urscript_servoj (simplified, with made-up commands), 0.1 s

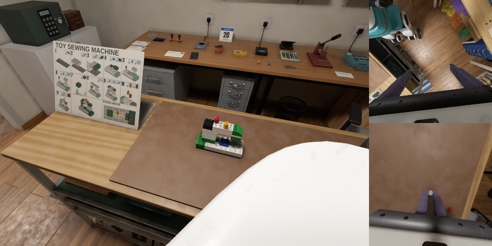R joints 89 141 -100 90 -90 80 -81, -10 -698 910, 0 -1 -100, 49 -87 1, 15. L joints 2 132 25 95 137 -106 21, 332 376 1275, 0 0 -100, 0 100 0, 128. Torso joints 397. Base. Head -43 43. Camera 131 -56 1371, 54 -50 -68, -68 -73 0
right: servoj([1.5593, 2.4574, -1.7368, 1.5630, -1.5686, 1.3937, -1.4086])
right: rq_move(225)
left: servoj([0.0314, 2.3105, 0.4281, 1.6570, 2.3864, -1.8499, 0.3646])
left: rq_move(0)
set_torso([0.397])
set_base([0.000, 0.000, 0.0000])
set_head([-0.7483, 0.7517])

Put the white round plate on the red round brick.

right: servoj([1.5097, 2.4585, -1.6549, 1.6872, -1.5448, 1.4428, -1.2887])
right: rq_move(244)
left: servoj([0.0303, 2.3116, 0.4288, 1.6555, 2.3872, -1.8503, 0.3641])
set_base([0.000, 0.000, 0.0004])
